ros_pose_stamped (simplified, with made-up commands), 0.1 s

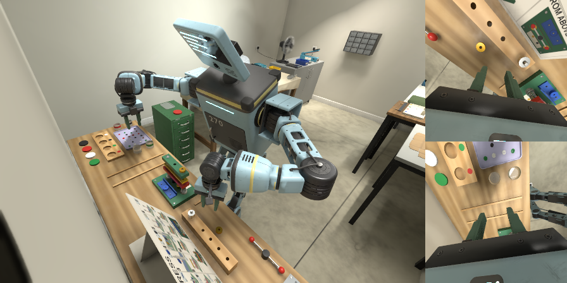R 414 -342 221, -1 -1 -100, -99 11 1, 46. L 431 219 110, 0 0 -100, 42 -91 0, 39. Base. Camera 804 539 761, -62 -54 -58, -68 73 5
right_pose: {position: {x: 0.4142, y: -0.3423, z: 0.2212}, orientation: {x: 0.669, y: -0.743, z: -0.001, w: 0.007}}
right_gripper: {position: 0.0459}
left_pose: {position: {x: 0.4313, y: 0.2194, z: 0.1105}, orientation: {x: 0.976, y: 0.217, z: 0.001, w: 0.002}}
left_gripper: {position: 0.0390}
base: {forward: 0.0000, left: 0.0000, turn_left: 0.000}

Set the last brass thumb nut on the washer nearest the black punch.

right_pose: {position: {x: 0.4141, y: -0.3422, z: 0.2210}, orientation: {x: 0.669, y: -0.743, z: -0.001, w: 0.007}}
left_pose: {position: {x: 0.4346, y: 0.2576, z: 0.0855}, orientation: {x: 0.959, y: 0.285, z: 0.003, w: -0.002}}
base: {forward: -0.0001, left: 0.0000, turn_left: 0.000}
